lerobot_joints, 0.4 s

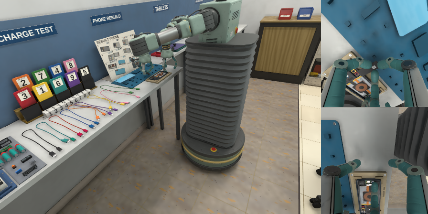R joints 81 -6 -99 98 -134 108 101, 352 103 836, 0 -10 -99, -87 50 -5, 74, tips 0 -45 147, 39 23 146, -39 23 146. L joints 72 53 -85 115 -138 99 27, 457 260 837, 10 -2 -100, 99 -8 10, 16, tips 0 16 132, 14 -7 132, -14 -7 132. Torso joints 349. Base. Camera -328 1200 1310, 49 -68 -54, -84 -54 -8
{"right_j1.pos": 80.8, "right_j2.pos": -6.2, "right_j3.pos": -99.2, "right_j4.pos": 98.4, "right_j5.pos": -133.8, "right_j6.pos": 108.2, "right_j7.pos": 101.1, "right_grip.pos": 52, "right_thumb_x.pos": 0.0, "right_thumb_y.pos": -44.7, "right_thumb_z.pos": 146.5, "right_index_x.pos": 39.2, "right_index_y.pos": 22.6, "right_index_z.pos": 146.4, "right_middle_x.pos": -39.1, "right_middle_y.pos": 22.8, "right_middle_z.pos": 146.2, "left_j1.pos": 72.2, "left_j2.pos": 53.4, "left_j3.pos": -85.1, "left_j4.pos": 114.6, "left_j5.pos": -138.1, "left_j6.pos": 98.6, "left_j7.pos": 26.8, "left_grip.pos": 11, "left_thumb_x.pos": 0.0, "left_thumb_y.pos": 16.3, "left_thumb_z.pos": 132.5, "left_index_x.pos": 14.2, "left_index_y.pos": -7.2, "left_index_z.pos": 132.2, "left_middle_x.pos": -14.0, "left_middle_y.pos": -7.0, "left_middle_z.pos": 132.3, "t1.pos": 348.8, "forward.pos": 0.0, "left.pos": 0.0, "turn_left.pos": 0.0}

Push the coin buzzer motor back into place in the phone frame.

{"right_j1.pos": 81.9, "right_j2.pos": -6.3, "right_j3.pos": -98.4, "right_j4.pos": 98.6, "right_j5.pos": -132.9, "right_j6.pos": 108.9, "right_j7.pos": 100.8, "right_grip.pos": 53, "right_thumb_x.pos": 0.0, "right_thumb_y.pos": -44.9, "right_thumb_z.pos": 146.5, "right_index_x.pos": 39.4, "right_index_y.pos": 22.8, "right_index_z.pos": 146.5, "right_middle_x.pos": -40.0, "right_middle_y.pos": 23.0, "right_middle_z.pos": 146.8, "left_j1.pos": 72.2, "left_j2.pos": 53.4, "left_j3.pos": -85.1, "left_j4.pos": 114.6, "left_j5.pos": -138.1, "left_j6.pos": 98.6, "left_j7.pos": 26.8, "left_grip.pos": 1, "left_thumb_x.pos": 0.0, "left_thumb_y.pos": 14.1, "left_thumb_z.pos": 131.0, "left_index_x.pos": 9.6, "left_index_y.pos": -5.9, "left_index_z.pos": 129.8, "left_middle_x.pos": -9.0, "left_middle_y.pos": -5.0, "left_middle_z.pos": 129.7, "t1.pos": 348.8, "forward.pos": -0.1, "left.pos": 0.0, "turn_left.pos": 0.0}
